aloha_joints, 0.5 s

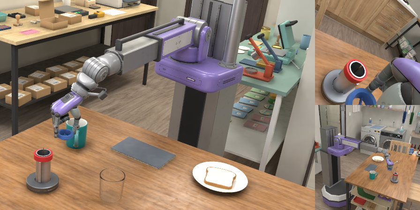R joints -9 89 226 -18 -57 30, 854 101 162, -2 -1 -100, 96 -27 -2, 26, tips 15 12 123, 15 74 123, 7 33 71, -8 29 65, -17 31 56. Torso joints 631. Base. Camera 1748 1118 868, -74 -54 -39, -63 77 12
[-0.166, 1.549, 0.226, -0.311, -0.991, 0.529, 0.28, 0.015, 0.012, 0.123, 0.015, 0.074, 0.123, 0.007, 0.033, 0.071, -0.008, 0.029, 0.065, -0.017, 0.031, 0.056, 0.631, 0.000, 0.000, 0.000]

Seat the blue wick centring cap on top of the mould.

[-0.118, 1.562, 0.305, -0.096, -0.923, 0.153, 0.12, 0.016, 0.026, 0.120, 0.017, 0.056, 0.120, 0.007, 0.032, 0.071, -0.008, 0.029, 0.064, -0.016, 0.031, 0.057, 0.631, 0.000, 0.000, 0.000]
